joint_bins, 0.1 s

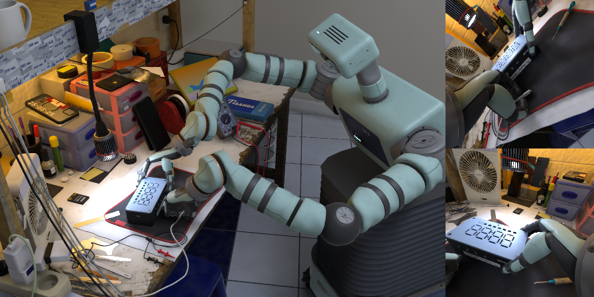R joints 128 51 -98 83 73 -64 147, 789 -70 34, 37 47 -80, 79 -61 0, 67, tips 10 -1 105, 20 81 107, 4 76 105. L joints 101 40 -46 71 86 -83 38, 757 50 7, 3 -1 -100, -83 55 -3, 6, tips 15 -26 90, 15 -53 92, 6 -37 62. Torso joints 22. Camera 959 904 780, -30 -78 -55, -93 36 -2

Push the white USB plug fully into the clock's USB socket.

128 128 128 128 128 128 128 165 128 128 128 128 128 128 128 128 128 128 128 129 127 130 128 124 3 128 126 128 129 130 128 128 128 128 128
